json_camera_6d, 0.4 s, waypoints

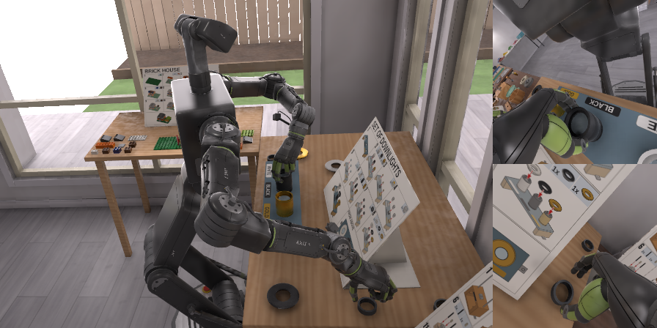R 321 345 1080, 8 85 52, 100 -8 -2, 58, tips 15 10 124, 24 83 125, 6 83 125, -10 40 66, -21 39 60. L 135 37 1465, 9 84 53, 63 -46 62, 50, tips 15 -14 124, 24 -81 125, 6 -79 125, -10 -40 61, -21 -40 56. Base. Camera 1752, -8 -85 -52
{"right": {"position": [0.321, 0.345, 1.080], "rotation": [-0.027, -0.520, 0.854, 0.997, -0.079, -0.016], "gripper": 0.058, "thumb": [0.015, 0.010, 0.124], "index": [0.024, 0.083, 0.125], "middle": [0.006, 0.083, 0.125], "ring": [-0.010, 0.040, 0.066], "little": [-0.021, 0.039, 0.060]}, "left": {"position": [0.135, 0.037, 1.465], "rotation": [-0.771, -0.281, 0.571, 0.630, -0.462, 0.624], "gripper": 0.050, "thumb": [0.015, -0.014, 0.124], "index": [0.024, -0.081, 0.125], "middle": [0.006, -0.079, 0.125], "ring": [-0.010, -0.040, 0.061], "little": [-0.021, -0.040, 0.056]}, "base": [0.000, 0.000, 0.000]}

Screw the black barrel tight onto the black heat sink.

{"right": {"position": [0.321, 0.345, 1.080], "rotation": [-0.028, -0.520, 0.853, 0.997, -0.079, -0.016], "gripper": 0.058, "thumb": [0.015, 0.010, 0.124], "index": [0.024, 0.083, 0.125], "middle": [0.006, 0.084, 0.125], "ring": [-0.010, 0.040, 0.066], "little": [-0.021, 0.039, 0.060]}, "left": {"position": [0.133, 0.036, 1.463], "rotation": [0.015, -0.533, 0.846, 0.997, -0.061, -0.056], "gripper": 0.036, "thumb": [0.016, -0.026, 0.123], "index": [0.023, -0.075, 0.125], "middle": [0.006, -0.073, 0.124], "ring": [-0.010, -0.040, 0.058], "little": [-0.021, -0.040, 0.054]}, "base": [0.000, 0.000, 0.000]}
